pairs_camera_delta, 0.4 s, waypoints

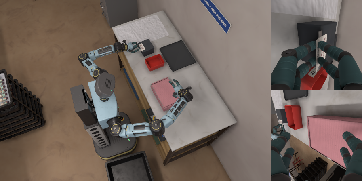R 299 -20 1747, -25 -26 93, 30 90 33, 99, tips 19 -58 131, 19 58 131, -19 59 131, -19 -57 131. L 20 -391 2032, 78 -10 62, 45 -59 -67, 0, tips 19 9 132, 19 -6 132, -19 -6 131, -19 9 131. Base. Camera 2519, -3 -45 -89

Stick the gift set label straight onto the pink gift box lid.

R: position x=+0 y=+0 z=+0 grip=+1 thumb thumb_x=+0 thumb_y=+0 thumb_z=+1 index index_x=+0 index_y=+0 index_z=+0 middle middle_x=+0 middle_y=-1 middle_z=+0 ring ring_x=+0 ring_y=+0 ring_z=+0 | L: position x=+1 y=-1 z=-2 rotation rx=-0.4 ry=-0.7 rz=+0.1 thumb thumb_x=-1 thumb_y=-19 thumb_z=-9 index index_x=+0 index_y=+23 index_z=-13 middle middle_x=+0 middle_y=+23 middle_z=-14 ring ring_x=+0 ring_y=-23 ring_z=-13 | base forward=+0 left=+0 turn_left=+0.0
